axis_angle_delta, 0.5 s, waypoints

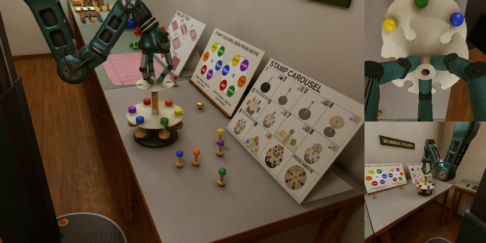R 401 35 1084, -1 -2 -100, -98 17 1, 20, tips 0 -18 151, 16 9 152, -16 9 152. Base. Camera 452 -903 1451, 4 87 -49, 100 -3 2

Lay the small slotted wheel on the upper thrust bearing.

position: 0.0 0.0 -1.4; gripper: 0.5; thumb: -0.1 0.8 -0.4; index: -1.3 -0.7 -0.7; middle: 1.1 -1.0 -0.6
base: 0.0 0.0 0.0
